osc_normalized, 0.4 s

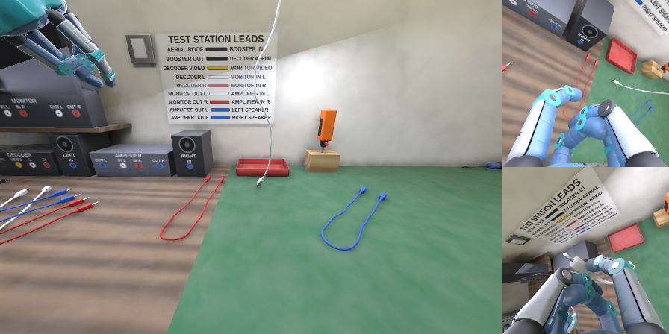R 588 -58 1373, 68 28 -68, -65 -19 -73, 0, tips 0 15 99, 10 0 121, 0 -15 77, -10 0 121. L 472 244 1099, 62 -23 -75, 70 -26 66, 0, tips 0 -15 98, 15 0 123, 0 15 77, -15 0 123. Base. Head 0 20. Camera 170 0 1059, 94 0 -35, 0 -100 0

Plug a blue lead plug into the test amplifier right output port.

[-0.366, 0.013, -0.466, 0.094, 0.394, -0.166, 1.00, 0.000, 0.000, 0.000, 0.000, 0.000, 0.000, 0.000, 0.000, 0.000, 0.000, 0.000, 0.000, 0.000, 0.000, 0.000, 0.000, 0.000, 0.000, 1.00, 0.000, 0.000, 0.000, 0.000, 0.000, 0.000, 0.000, 0.000, 0.000, 0.000, 0.000, 0.000, 0.000, 0.000, 0.000, 0.000, 0.000]
